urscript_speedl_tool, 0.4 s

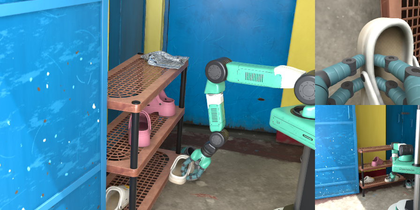R 189 997 1841, -48 86 19, -78 -51 35, 6, tips 19 -9 146, 18 12 146, -18 15 146, -18 -10 146. Camera 1231, 2 34 94, 100 -5 0

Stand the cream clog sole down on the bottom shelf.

speedl(in_tool([-0.005, -0.012, 0.021, 0.00, 0.00, 0.00]), a=5)
rq_move(255)
set_thumb([0.000, 0.000, 0.000])
set_index([0.000, 0.000, 0.000])
set_middle([0.000, 0.000, 0.000])
set_ring([0.000, 0.000, 0.000])
